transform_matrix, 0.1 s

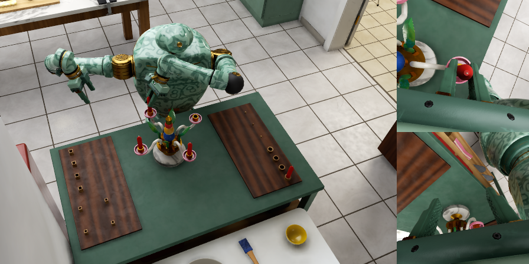R 299 -392 241, 8 33 -94, -97 25 0, 70. L 362 -130 227, 23 -44 -87, -90 -44 -1, 18. Base. Camera 1566 -136 1509, -61 12 -78, 14 99 4
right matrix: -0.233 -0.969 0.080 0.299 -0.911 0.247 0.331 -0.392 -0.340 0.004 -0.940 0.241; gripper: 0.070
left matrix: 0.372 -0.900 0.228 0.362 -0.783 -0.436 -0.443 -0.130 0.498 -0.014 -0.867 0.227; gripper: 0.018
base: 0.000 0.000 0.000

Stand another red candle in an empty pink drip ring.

right matrix: -0.234 -0.969 0.080 0.299 -0.911 0.247 0.331 -0.392 -0.340 0.004 -0.940 0.241
left matrix: 0.373 -0.900 0.227 0.361 -0.783 -0.436 -0.444 -0.130 0.499 -0.013 -0.867 0.222; gripper: 0.010
